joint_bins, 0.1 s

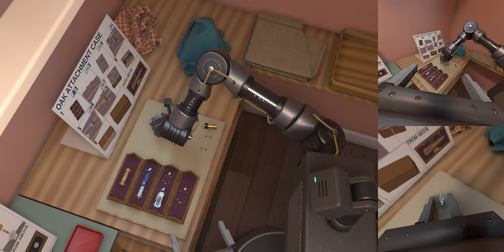R joints 108 26 -141 105 -74 -31 42, 592 -415 34, 46 -56 -69, -77 -64 0, 30. L joints 125 56 -76 144 -42 1 -44, 387 90 409, 42 -83 -37, -90 -42 -8, 110. Torso joints 633. Camera 381 379 1461, 6 -48 -88, -99 -15 2

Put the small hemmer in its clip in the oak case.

128 128 128 129 128 128 129 0 128 128 128 128 128 128 128 255 128
